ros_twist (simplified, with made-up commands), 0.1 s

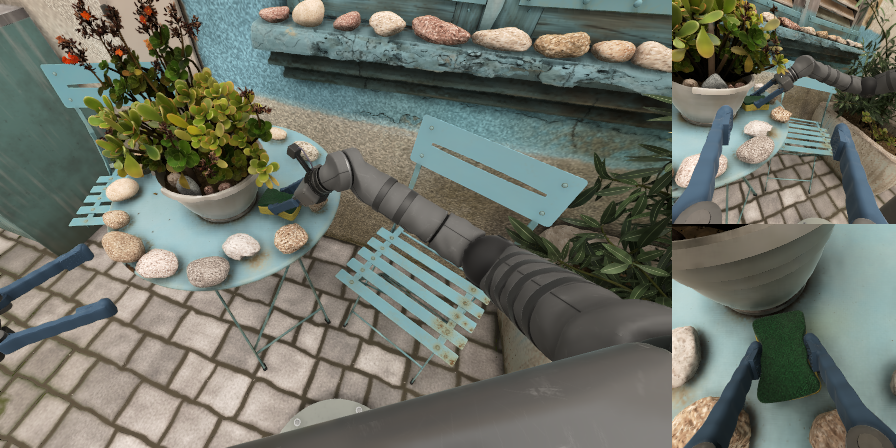R 657 14 828, 41 61 -68, 83 -56 0, 51. L 385 310 1005, 49 -86 -14, -86 -51 8, 124. Camera 93 -16 1420, 60 -13 -79, -21 -98 0

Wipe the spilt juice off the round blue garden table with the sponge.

right_twist: {linear: {x: -0.008, y: 0.009, z: -0.034}, angular: {x: -0.01, y: 0.00, z: 0.12}}
right_gripper: {position: 0.050}
left_twist: {linear: {x: 0.000, y: 0.000, z: 0.000}, angular: {x: 0.00, y: 0.00, z: 0.00}}
left_gripper: {position: 0.124}
